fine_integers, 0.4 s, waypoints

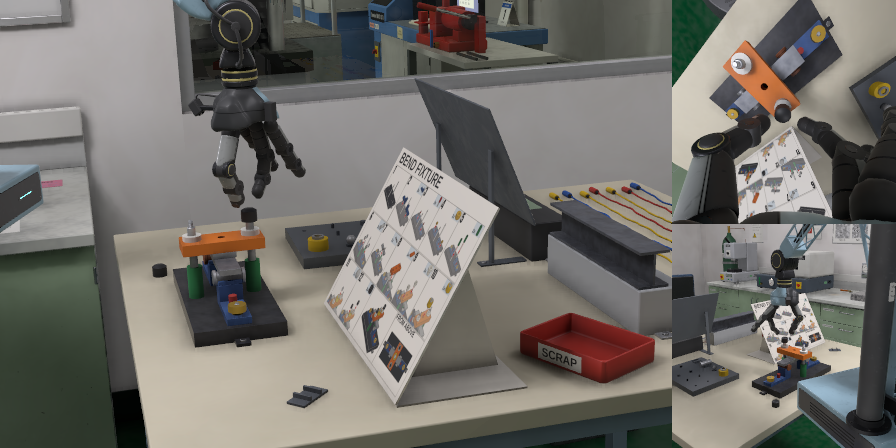R 625 27 205, 0 0 -100, 39 92 0, 36, tips 0 -31 176, 30 124 157, 0 29 178, -30 119 162. Base. Camera 1009 -1709 642, -13 95 -27, 99 12 -4
62522,2747,20528,6237,30777,32,3634,0,-3076,17597,3034,12447,15676,0,2888,17831,-3034,11925,16178,0,0,0

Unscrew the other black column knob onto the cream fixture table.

62561,2643,17101,6237,30782,28,2217,0,-2338,17596,3034,12478,15648,0,2011,17834,-3034,12452,15655,8,0,-2
